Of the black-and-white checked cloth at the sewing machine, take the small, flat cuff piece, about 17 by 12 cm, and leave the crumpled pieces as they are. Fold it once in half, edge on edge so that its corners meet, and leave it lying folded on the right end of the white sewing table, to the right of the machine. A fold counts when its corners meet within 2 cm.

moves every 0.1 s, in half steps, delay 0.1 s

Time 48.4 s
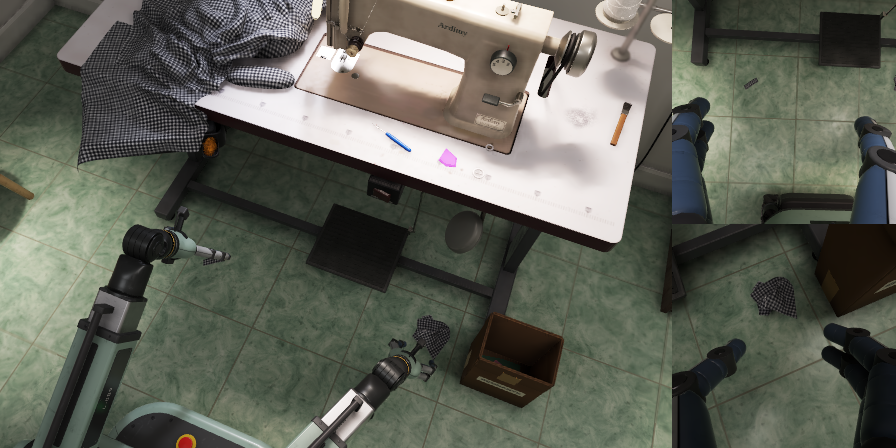C561 R558882360539582542573500432070t500456645i512543646m488543647e518825317 L423804402518588543593500462126t500575645i512426647m488426647e404760355

Rt500510500i500492500m500492500
Rt500508501
Rt500513499i500492500m500492500
Rt500515497m500496500
Rt500515496
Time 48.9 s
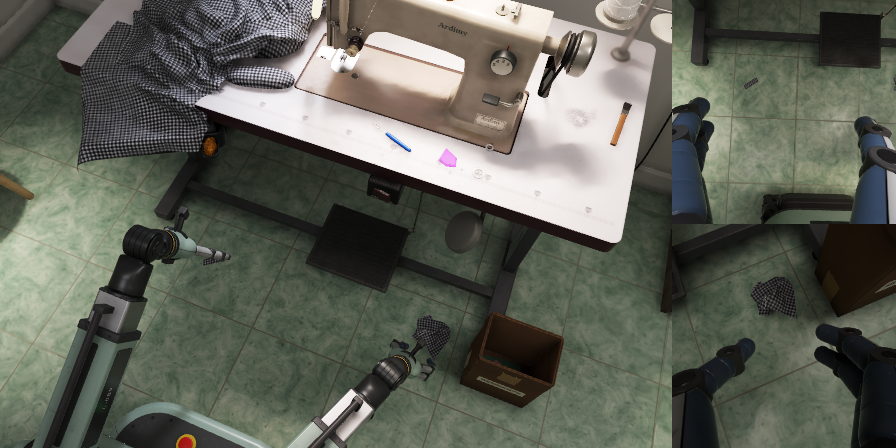C561 R558882360539582542573500432049t500470645i512535646m488535647e518825317 L423804402518588543593500462126t500575645i512426647m488426647e404760355

Rt500515495
Rt500514494
Rt500514494
Rt500513493
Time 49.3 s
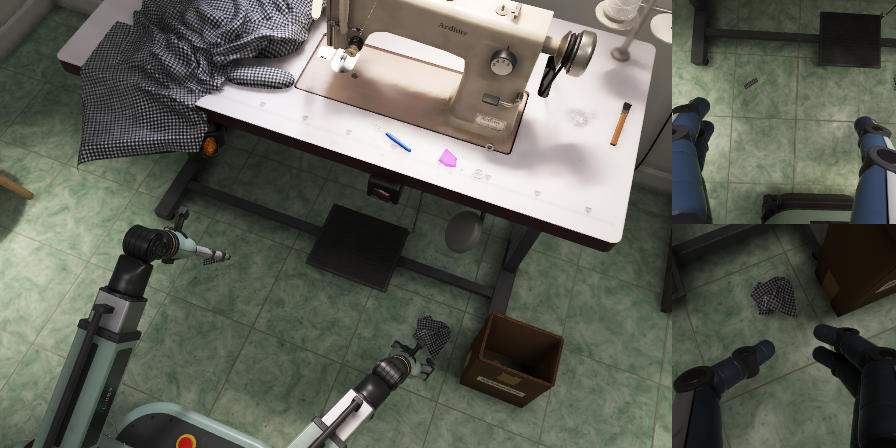C561 R558882360539582542573500432030t500488638i512535646m488535647e518825317 L423804402518588543593500462126t500575645i512426647m488426647e404760355

Rt500513492
Rt500511493
Rt500510494
Rt500508496
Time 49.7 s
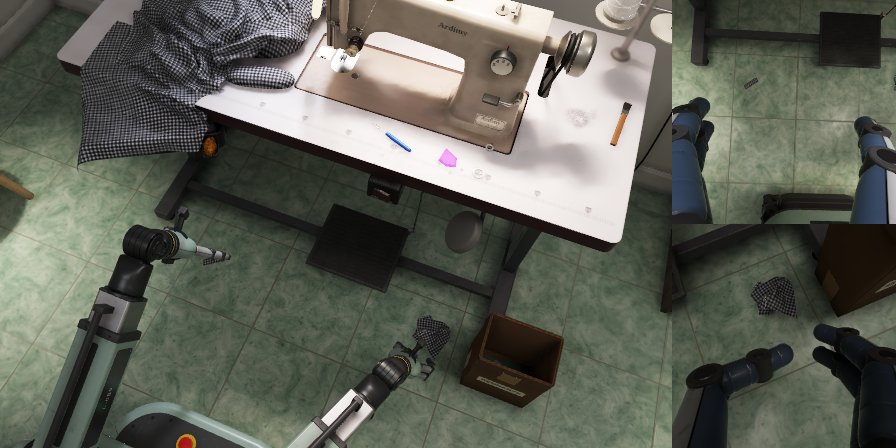C561 R558882360539582542573500432016t500502630i512535646m488535647e518825317 L423804402518588543593500462126t500575645i512426647m488426647e404760355

Rt500508496
R502502501499498497500t500507496
R503508503497492497500t500507496
R507516505492484493500t500507496
